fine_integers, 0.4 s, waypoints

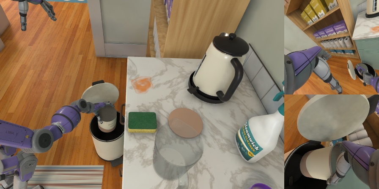R 607 -178 443, 14 -41 -90, 95 32 0, 96, tips 2 -1 123, 24 133 108, 4 125 115, -15 126 111. L 484 -29 1053, 0 0 -100, -100 0 0, 96, tips 15 12 123, 21 -106 124, 4 -106 125, -13 -107 122. Camera 253 -762 1448, 50 41 -76, 69 -72 6
60732,-17757,44254,16009,22433,-3683,9600,193,-130,12264,2410,13268,10794,448,12540,11500,-1509,12598,11141,48442,-2898,105282,22234,-22194,35,9600,1507,1202,12308,2108,-10567,12423,399,-10621,12529,-1252,-10688,12155

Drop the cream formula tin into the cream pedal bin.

60671,-17811,43990,15975,22387,-3668,9600,-32,2066,12360,2454,13253,10780,348,10934,11903,-1408,11696,11642,48400,-2876,105133,22233,-22193,-2,9600,1507,1201,12308,2108,-10567,12423,399,-10621,12529,-1252,-10688,12155
